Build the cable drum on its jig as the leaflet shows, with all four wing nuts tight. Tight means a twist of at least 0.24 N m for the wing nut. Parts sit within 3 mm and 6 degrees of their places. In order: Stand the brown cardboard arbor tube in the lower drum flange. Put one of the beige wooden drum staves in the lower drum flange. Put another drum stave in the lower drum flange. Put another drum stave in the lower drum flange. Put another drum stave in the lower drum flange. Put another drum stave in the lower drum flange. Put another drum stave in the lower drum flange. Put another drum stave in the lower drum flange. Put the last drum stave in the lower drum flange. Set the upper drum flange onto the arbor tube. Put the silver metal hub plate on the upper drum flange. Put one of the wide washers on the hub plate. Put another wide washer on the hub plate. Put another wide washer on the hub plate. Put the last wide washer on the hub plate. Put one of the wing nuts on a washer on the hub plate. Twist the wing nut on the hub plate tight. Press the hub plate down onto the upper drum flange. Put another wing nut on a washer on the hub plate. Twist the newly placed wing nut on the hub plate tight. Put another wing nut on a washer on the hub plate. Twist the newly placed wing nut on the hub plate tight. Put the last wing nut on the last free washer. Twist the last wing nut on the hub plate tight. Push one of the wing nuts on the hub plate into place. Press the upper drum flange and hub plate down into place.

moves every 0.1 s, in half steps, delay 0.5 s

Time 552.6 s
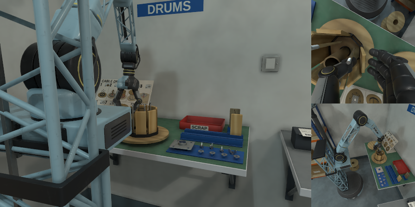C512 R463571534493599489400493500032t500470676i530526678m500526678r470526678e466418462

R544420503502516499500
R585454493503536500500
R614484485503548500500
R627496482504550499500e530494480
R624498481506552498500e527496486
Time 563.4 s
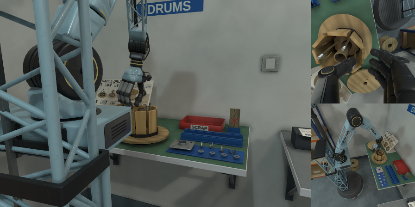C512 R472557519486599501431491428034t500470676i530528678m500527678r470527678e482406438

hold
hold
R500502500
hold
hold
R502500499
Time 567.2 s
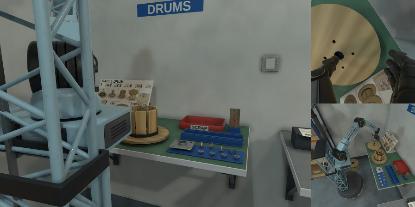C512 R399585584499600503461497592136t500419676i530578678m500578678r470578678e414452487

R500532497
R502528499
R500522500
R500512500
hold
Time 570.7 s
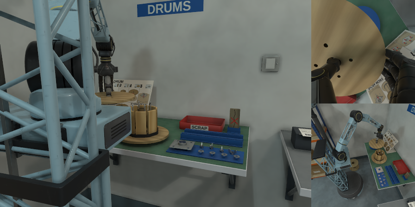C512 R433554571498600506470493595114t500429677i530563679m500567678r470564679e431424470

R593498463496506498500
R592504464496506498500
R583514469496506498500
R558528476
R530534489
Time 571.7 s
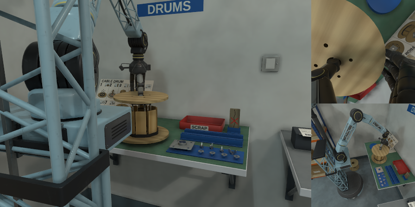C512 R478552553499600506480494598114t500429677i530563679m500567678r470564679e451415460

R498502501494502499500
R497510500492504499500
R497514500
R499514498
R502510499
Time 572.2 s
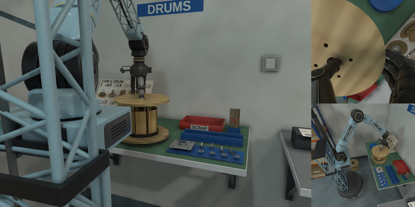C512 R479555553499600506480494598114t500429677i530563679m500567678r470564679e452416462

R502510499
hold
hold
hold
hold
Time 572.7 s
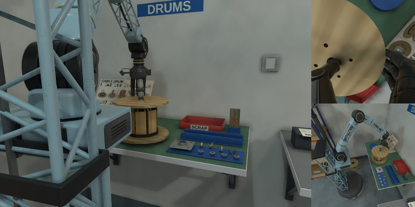C512 R478559553500600503482497598114t500429677i530563679m500567678r470564679e451418464

R500506500
R499512498
R500516500e493508511
R500514500e493508511
R499514498e496508508
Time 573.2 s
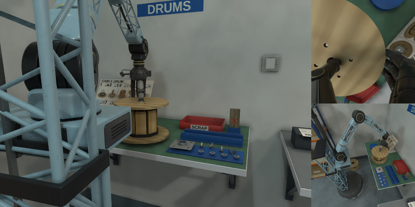C512 R479560553500600503482497598114t500429677i530563679m500567678r470564679e451419465

R500512497e499506506
R502506499e498504504
R500502500e498502501
R500502500500500500500e497500500
hold
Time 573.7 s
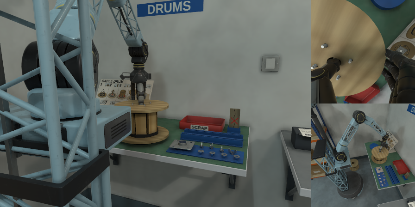C512 R478564553500600503482497598114t500429677i530563679m500567678r470564679e451420467

R499502498
R500504500503500500500t500523501i500489500m500487501r500488500
R500504500t500508501i500496500m500496501r500496500
Rt500499500i500501500m500501500r500501500
hold
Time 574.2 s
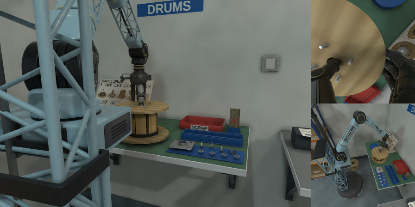C512 R479565553500600503482497598114t500429676i530563679m500567678r470564679e451421468

Ri500501500m500501500r500501500
Rt500500501i500501500
Rt500498500i500503500m500503500r500503500
Rt500495500i500508500m500506500r500507500
Rt500492500i500511500m500509500r500510500
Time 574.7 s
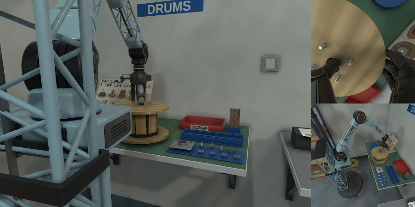C512 R478566553500600504482496598117t500427676i530564678m500568678r470565678e451421468

Rt500494500i500509500m500506500r500509500
Rt500498500
Rt500501500
R500496500
R500474500
R505450493500502500500
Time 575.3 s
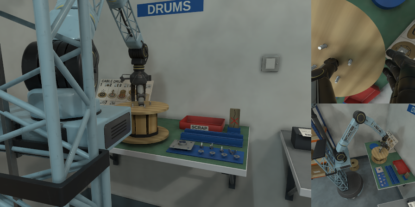C512 R478566553500600504482496598130t500421676i530572679m500575678r470572679e451421468

R527432470500506500500
R550430441497510500500
R572446421498514501500
R582470407498516501500
R587488401497516500500
R587494398499516498500
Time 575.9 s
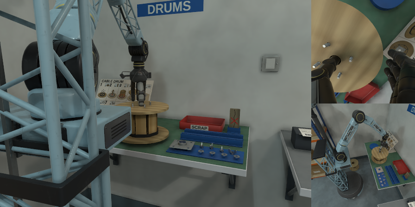C512 R479562553500600504482496598134t500420676i530576679m500577678r470577679e451418465

R587496398500518500500
R587498401498518501500e524482463
R588506402497516500500
R584518403497518500500
R576546412497520500500
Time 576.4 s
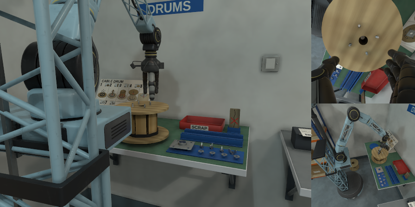C512 R495549534500600504494496600134t500420676i530577679m500577678r470577679e457407449

R563576428499522498500
R540606457499520498500
R518622478499518498500
R506626492499516498500
R502620499499514498500
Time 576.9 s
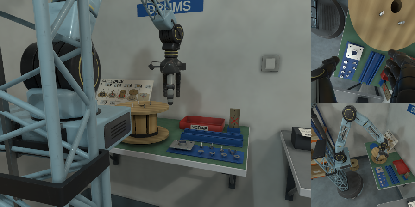C512 R521550504500600504512496599134t500420676i530577679m500577678r470577679e465402438

R497592500500510500500
R496560501
R498528501502502499500
R498508501
hold
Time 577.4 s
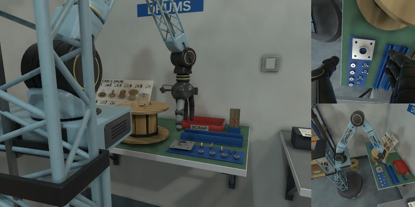C512 R531578493501600502530497596134t500420676i530577679m500577678r470577679e479413452

hold
R501516502t500503500m500499500e506512511
R503532503500498500500t500506500i500496500m500495500r500496500e515522519
R503538503t500509500i500493500m500492500r500493500e521526519
R501532502t500510500i500490500m500490500r500490500e520522515
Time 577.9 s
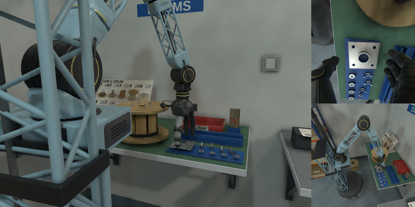C512 R531593493501600502534498594134t500420676i530577679m500577678r470577679e486422460

R500522500t500508500i500490500m500489500r500490500e515514509
R500510500t500506500i500490500m500489500r500490500e508508501
Rt500505500i500490500m500489500r500490500e504502499
Rt500506500i500496500m500495500r500491500
R500500500t500508500i500496500m500499500r500496500
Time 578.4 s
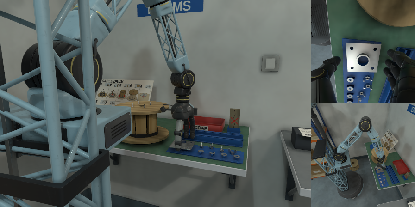C512 R531598493501600502534498594124t500425676i530573679m500573678r470574679e489425463

Rt500499500i500501500m500499500r500501500
Rt500503501i500497500m500495500r500498500
Rt500515501i500491500m500490500r500491500
R500496500t500527498i500485499m500485499r500485499
R500488500t500525498i500487499r500488499
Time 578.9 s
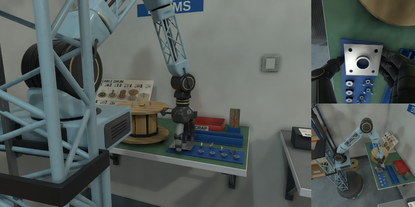C512 R531601493501600502534498594100t500434676i530559679m500558678r470559679e491427464

R500470500t500526498i500484499m500482499r500484499
R500446500t500523498i500486499m500484499r500486499
R500414500t500519498i500488499m500486499r500488499
R498390501t500517499i500490499m500488499r500490499
R497378503498502501500t500515500i500492500m500490500r500492500e433436443
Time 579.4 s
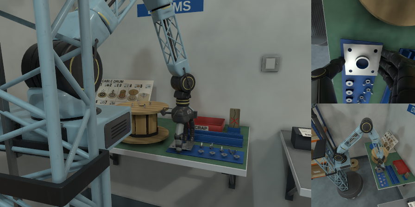C512 R531601493501600502534498594094t500438677i530556678m500556678r470556678e491427464

R492376506t500513500i500494500m500492500r500494500e432442442
R477380519498502501500t500511500i500495500m500493500r500495500e432448445
R457392535500502500500t500510500m500493500r500495500
R433422557500502500500t500509500i500495500m500494500
R414452572498504501500i500496500r500496500
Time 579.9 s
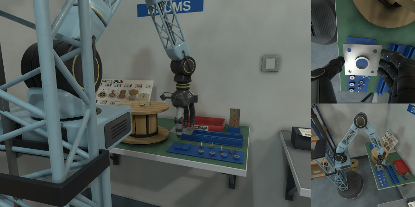C512 R531583494501600503534497594094t500437676i530555678m500555678r470555678e482416455

R408478580
R404492581t500509501
R402498580500502500500
R404500581500502500500
R405502577e451520535
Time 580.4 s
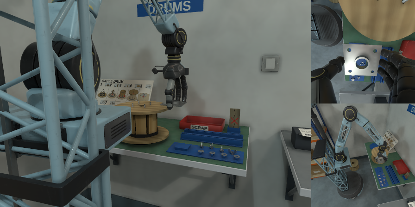C512 R520553503501600503536497593095t500436676i530555678m500555678r470555678e464403441

R415506570
R441516548t500511500i500495500
R471526524501502502500
R491520508
hold
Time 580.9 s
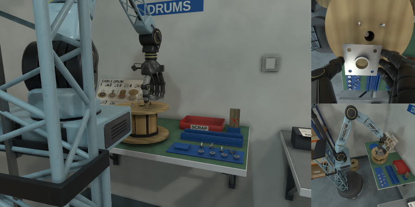C512 R494552525501600502538498592095t500436676i530555678m500555678r470555678e451406448

hold
hold
R504504502502500499500
R504510502
R503512500
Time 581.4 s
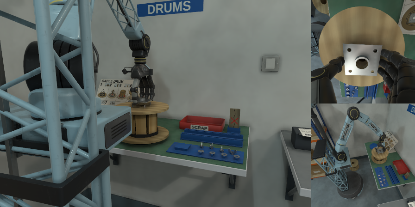C512 R482557534501600502539498592095t500437676i530555678m500555678r470555678e444411455

R502512499499498498500
R500512500
R500510500500500500500
hold
hold
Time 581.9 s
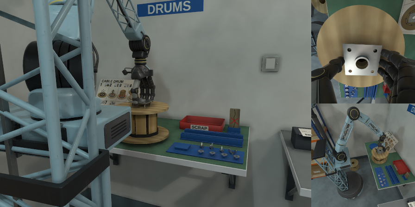C512 R483558534501600503539497592095t500437676i530555678m500555678r470555678e445411456

hold
R500500500t500508501i500496500
Rt500503502i500503500m500500501r500503500
Rt500491504i500531499m500513503r500531499
Rt500478502i500550492m500522502r500550492
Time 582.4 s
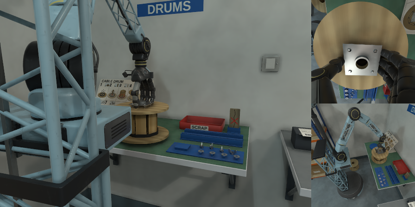C512 R483561534501600502538498592095t500436676i530555678m500555678r470555678e445412457

Rt500474499i500557480m500531499r500556482
R499504498t500480497i500532485r500532485
Ri500517489r500516489
Rt500494498i500508494m500504499r500510492
Rt500495498i500507495
R500498500t500499499i500505496m500499500
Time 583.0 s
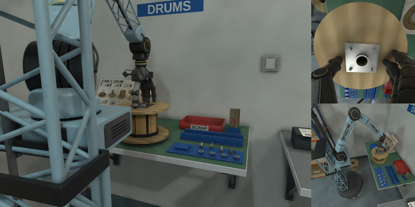C512 R483560534501600502538498592126t500423679i530595675m500573681r470595675e445412457

R502478499t500505500m500495500r500501499
R508458494500496500500t500509500m500492500
R531454472500482500500t500511500m500490499
R556464452500468500500t500511499m500490499
R576478435500458500500t500509500m500490500
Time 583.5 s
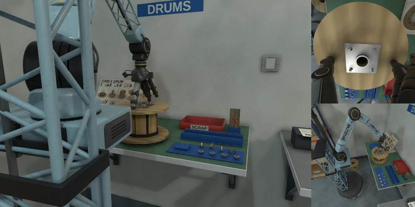C512 R483561534501600502538498592152t500407676i530624658m500591678r470624657e445412457

R584490426500452500500t500507500m500490500
R588496421498450501500t500506500m500489500
R589498420498450501500t500506500m500489500
R590500421500448500500t500507500m500489500e550490467
R590502421500448500500t500508500m500489500
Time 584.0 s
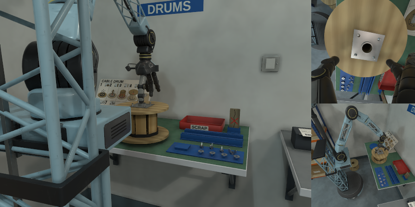C512 R491551527501600503522497598132t500421676i530621660m500576678r470623659e449407449

R585510423498448501500t500508500m500489500
R584520426497446500500t500508500m500489500
R578540431499444498500t500509499m500489495
R572558436500442500500t500509500m500489490
R561576445500442500500t500509500m500489486
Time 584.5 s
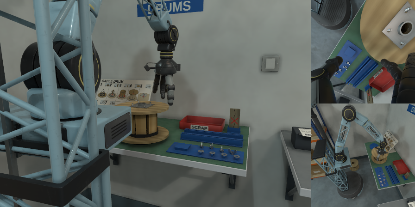C512 R513551507500600503478497598109t500429676i530621660m500561678r470623659e464401438

R553592454500444500500t500509500m500490487
R542602463499446498500t500509498m500490492
R534606469500450497500t500510493m500497497
R530600473502454499500t500511488m500498499
R524590475502460499500t500511485m500497500e572554519
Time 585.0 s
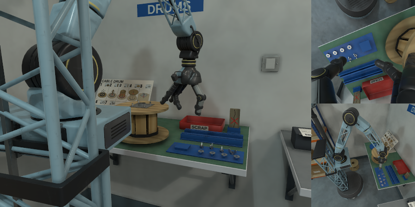C512 R535559488498600502432497573078t500441676i530621660m500543673r470623659e481403434

R517570483502472499500t500510488e551544518
R509550492502486499500t500508494m500499500
R505524496502494499500t500500503i500502498m500493497r500501499
Rt500495504i500503497m500500499r500502498
R497500500t500498499m500501500
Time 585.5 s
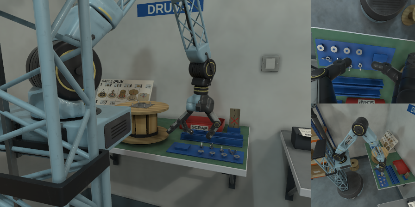C512 R546586478497600500405497531052t500456670i530621660m500531661r470623659e506417439

Rt500503497
R500500500
hold
Rt500503499
R500498500i500505496r500503497
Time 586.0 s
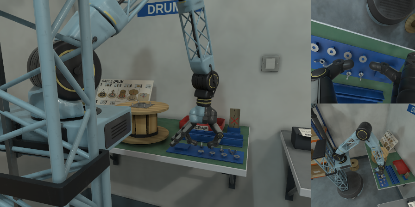C512 R549597476498600501401498517040t500463661i530620661m500526659r470622659e514424442

hold
Rr500504497
Rt500501500
Rr500502498
R501506502t500503500m500497500
R501520502499500498500t500505500m500495500
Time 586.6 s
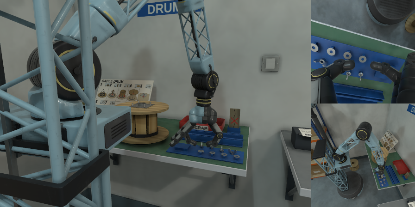C512 R549598476498600501402498517037t500468658i530620661m500528660r470622659e514424441

R501528502
R501528502t500504500m500496500
R502520499t500503500m500496500
R499514498t500503500m500496501
Rt500503500m500496501
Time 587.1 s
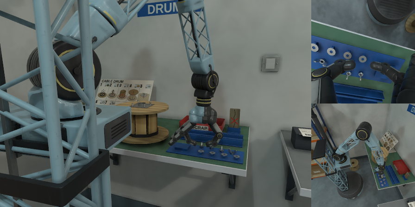C512 R549598476498600501402498517035t500469658i530625657m500528660r470625657e514424442

Rt500504500m500495500
Rt500504500m500495500
Rt500504500m500495500
Rt500500499m500499499
Rt500501498i500497502m500496497r500497502
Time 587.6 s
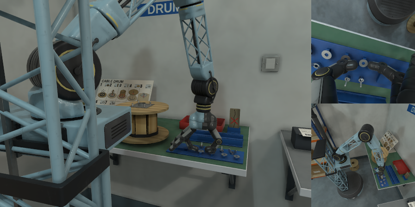C512 R549604476498600500402498517023t500475658i530625657m500521660r470625657e517429445

Rt500502498i500494505m500495497r500493506
Rt500503499i500493506m500495498r500493506
R502498499i500492506r500493506
R502492499i500492506r500492506
R500478500t500503499i500493505
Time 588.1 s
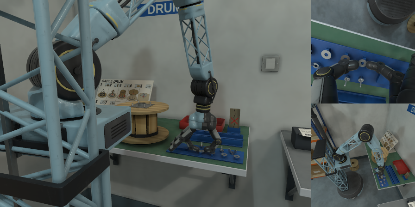C512 R549604476499600500401499517016t500478659i530625657m500517661r470625657e517429445

R497458503i500494504r500493505
R491432508498498501500r500494504
R481404515498494501500
R471384521500492503500e426430460
R465376526500490503500
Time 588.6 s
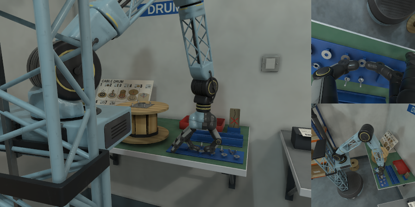C512 R549603476498600501401498517014t500478658i530615665m500515659r470618663e517428444

R457378533500490503500
R448386540500488503500
R432404550500488503500
R415428564498488504500
R403454574498488504500
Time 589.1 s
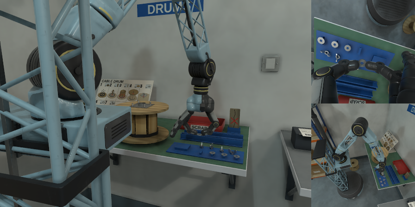C512 R546582479498600500401498514014t500478658i530609669m500515659r470609669e504415437

R397476579500488503500
R394492579500488503500
R391498578500490503500
R394502579500490503500
R399502575501490504500e472514541
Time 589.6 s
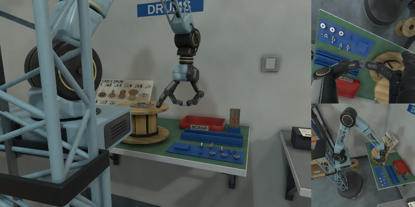C512 R529555490496600500400496503014t500478658i530609669m500515659r470609669e485401427

R414506562501492504500
R442516542501494502500
R469518522
R489510509
hold
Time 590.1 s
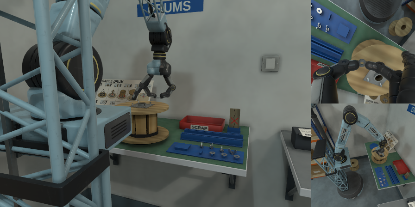C512 R500551512495600499400495493014t500478658i530609669m500515659r470609669e476402435

hold
R502518499
R502532499
R500534500
R500526500
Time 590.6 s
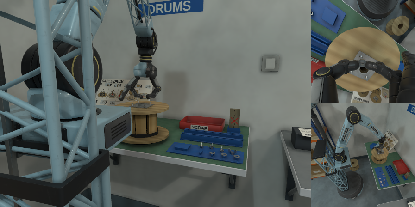C512 R486554522494600499401494488014t500478658i530609669m500515659r470609669e472405442

R499522498
R500518500
R500510500
hold
hold
